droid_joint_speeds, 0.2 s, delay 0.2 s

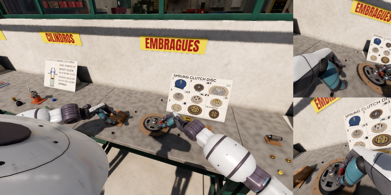R joints 81 60 -58 116 55 -35 83, 742 -116 69, 8 78 -62, 99 -11 0, 15, tips 22 34 153, 23 84 155, 9 55 81. L joints 82 72 -55 131 49 -46 96, 667 181 121, 17 -69 -71, -97 -25 0, 26, tips 21 -26 153, 22 -91 155, 9 -55 93. Torso joints 369. Base. Camera 113 -175 704, 80 20 -57, 23 -97 -2

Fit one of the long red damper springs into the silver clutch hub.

[0.00, 0.00, 0.00, 0.00, 0.00, 0.00, 0.00, 1.00, -0.003, -0.008, 0.005, 0.001, 0.006, 0.000, 0.000, 0.000, 0.000, 0.00, 0.00, 0.00, 0.00, 0.00, 0.00, 0.00, 0.77, 0.000, 0.000, 0.000, 0.000, 0.000, 0.000, 0.000, 0.000, 0.000, 0.000, 0.000, 0.000, 0.00]
